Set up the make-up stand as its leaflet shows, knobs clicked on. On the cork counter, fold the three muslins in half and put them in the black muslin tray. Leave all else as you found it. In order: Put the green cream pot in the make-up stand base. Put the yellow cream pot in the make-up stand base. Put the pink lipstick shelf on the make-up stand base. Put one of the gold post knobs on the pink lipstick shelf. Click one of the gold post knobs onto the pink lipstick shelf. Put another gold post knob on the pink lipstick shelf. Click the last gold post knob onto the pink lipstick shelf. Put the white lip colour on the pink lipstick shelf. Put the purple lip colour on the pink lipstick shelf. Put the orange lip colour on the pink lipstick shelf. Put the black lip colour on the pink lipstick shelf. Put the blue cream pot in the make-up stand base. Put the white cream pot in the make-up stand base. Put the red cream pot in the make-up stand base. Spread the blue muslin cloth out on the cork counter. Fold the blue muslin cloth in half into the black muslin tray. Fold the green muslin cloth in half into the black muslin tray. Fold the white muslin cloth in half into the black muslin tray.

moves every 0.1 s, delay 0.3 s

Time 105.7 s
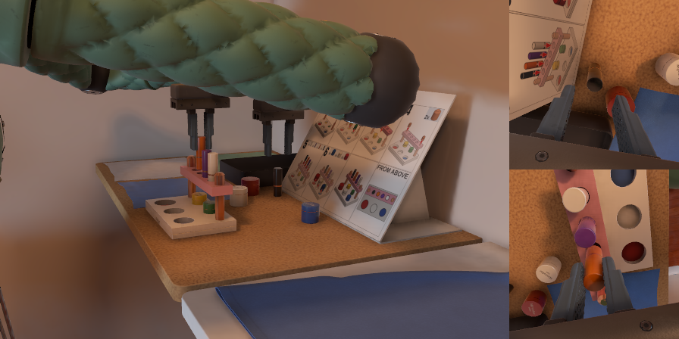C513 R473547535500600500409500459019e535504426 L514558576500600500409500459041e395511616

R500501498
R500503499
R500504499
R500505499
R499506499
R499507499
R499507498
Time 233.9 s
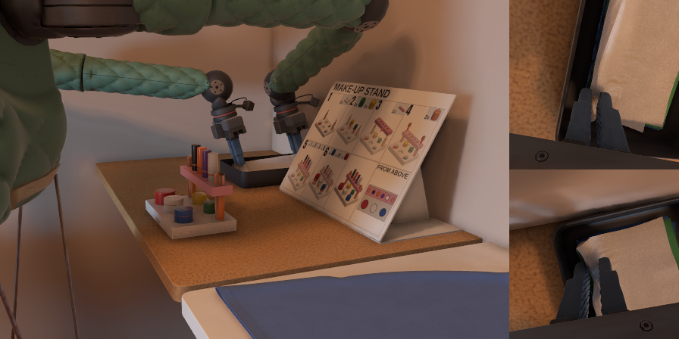C513 R533575646528596498541486410018e549472533 L491575627529596499541486410018e351506603

R497490498 L497490499
R494481498501500500504e496494504 L494481498501500500504
R492471497503500501500 L492472497503500501500
R490465496504500501518 L490467496504500502517
R489465495504500502500 L489465495504500502500
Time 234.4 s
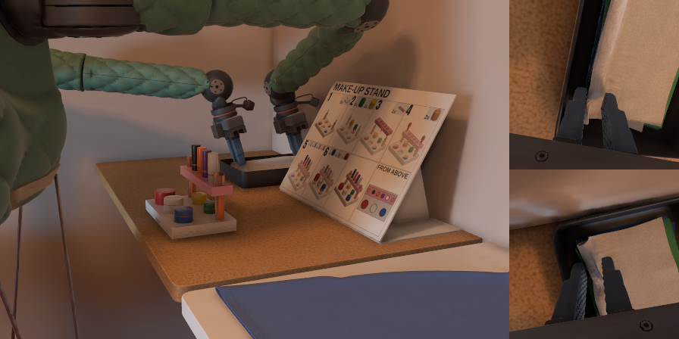C513 R533574646528596498541486410018e549472533 L491574626529596499541486410018e351505603

R488466495505500503512 L487466495504500502513e496481504
R486470491503500503500 L483470495503500503500e495480504
R482472486501500504512 L479473493502501504512
R478474481500501504500 L472476492501501504500
R475475478499501505512 L467477490499501504512
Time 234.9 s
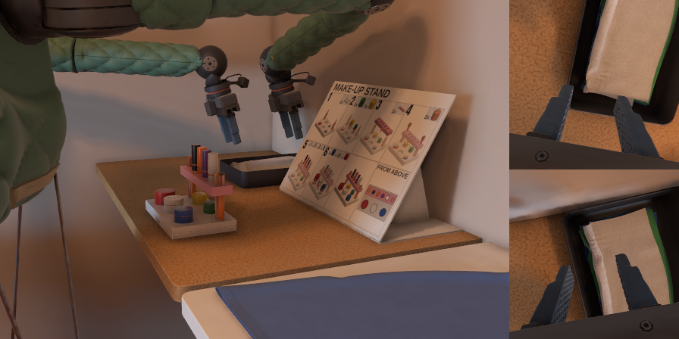C513 R528558644525597505542494409048e553463526 L485558625526596505542494409048e345494606

R474477476498501505500 L466478489499501504500
R475478476498501505512e503495494 L467480489499501504512
R476479477499500505500e503496494 L468481490498500505500
R477479477499500505512e503497494 L468481491498500505512
R476479477498501506500e502498496 L468481490499501505500
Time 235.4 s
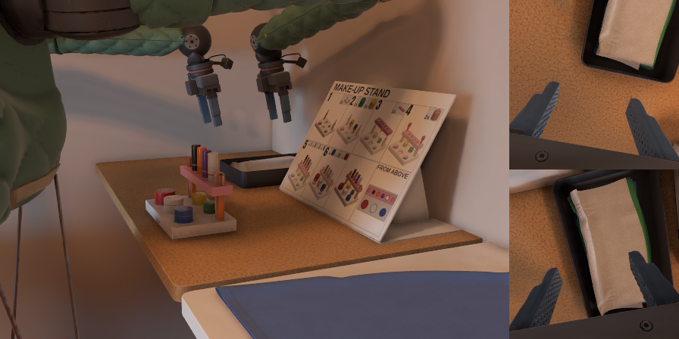C513 R517545634517598505541497409072e558459519 L471546620519598506541498409072e334485608

R475478477498501506509e502498496 L467481490499501505509
R477481479498501505500e502498496 L470482490499501504500
R480483481499501504505 L474485492499500503505
R484485485499500503500 L479487493499500503500
R489490489499500502500 L484490495
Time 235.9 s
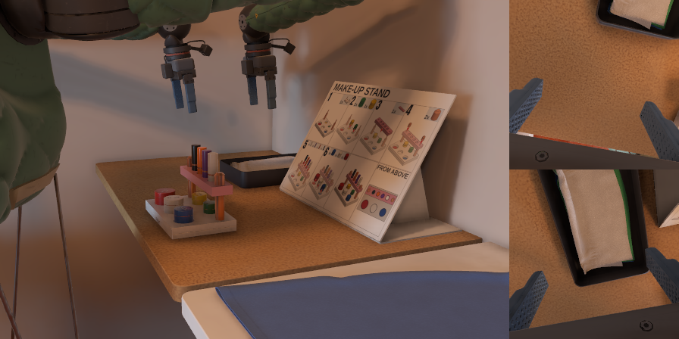C513 R504534622508600503540499409105e561455512 L454536615511599504540499408105e321478609

R493494494e498503505 L492494497499501502500e500497500
Re496502508 L497498499
L499499499500500500500
hold
R500499500500500500490 L500499499500500500490
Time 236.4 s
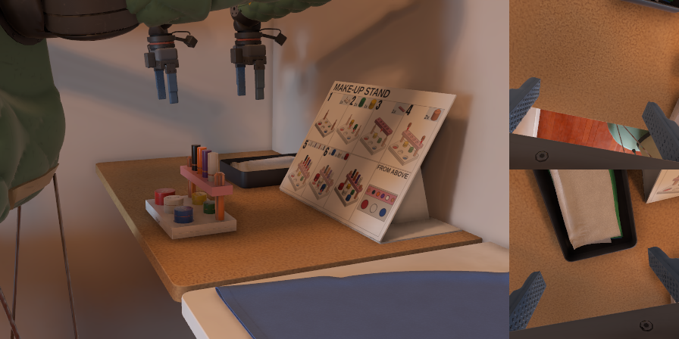C513 R497528615503600501540500408110e563454508 L445531612507600503539500408110e315474608

R505502504500500499500 L507502501500500499500
R512507510501500498472 L515507503501500498472
R519514516502500497500 L524513506502500497500
R524518519502500496481 L531516508502500496483
R526518519502500495500 L533516509502499496500
